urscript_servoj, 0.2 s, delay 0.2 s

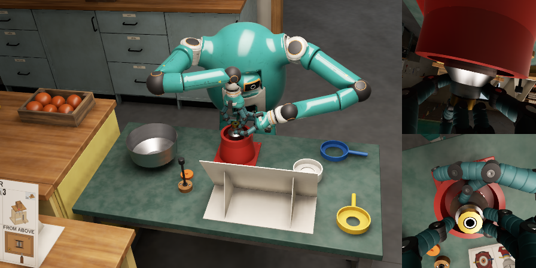R joints 108 45 -72 127 94 -89 35, 328 -29 919, 1 0 -100, 33 94 0, 38, tips 0 -28 145, 12 27 146, -12 27 146. L joints 65 67 -67 132 -81 15 62, 333 -22 895, 0 -94 -34, 98 6 -17, 62, tips 0 24 145, 12 -30 147, -12 -79 144. Torso joints 424. Base. Camera 1942 120 2101, -78 -15 -60, -11 99 -9
servoj([1.8918, 0.7821, -1.2610, 2.2242, 1.6462, -1.5521, 0.6190]) # right
rq_move(177) # right
set_thumb([0.000, -0.028, 0.145]) # right
set_index([0.012, 0.027, 0.146]) # right
set_middle([-0.012, 0.027, 0.146]) # right
servoj([1.1285, 1.1650, -1.1668, 2.3068, -1.4179, 0.2650, 1.0888]) # left
rq_move(130) # left
set_thumb([0.000, 0.024, 0.145]) # left
set_index([0.012, -0.030, 0.147]) # left
set_middle([-0.012, -0.079, 0.144]) # left
set_torso([0.424])
set_base([0.000, 0.000, 0.0000])

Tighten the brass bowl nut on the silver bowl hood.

servoj([1.8863, 0.7807, -1.2499, 2.2145, 1.6482, -1.5654, -0.2247]) # right
rq_move(176) # right
set_thumb([0.000, -0.029, 0.145]) # right
servoj([1.1308, 1.1655, -1.1756, 2.3037, -1.4322, 0.2683, 1.0949]) # left
rq_move(161) # left
set_thumb([0.000, 0.019, 0.144]) # left
set_index([0.012, -0.019, 0.145]) # left
set_torso([0.423])
set_base([0.000, 0.000, -0.0002])
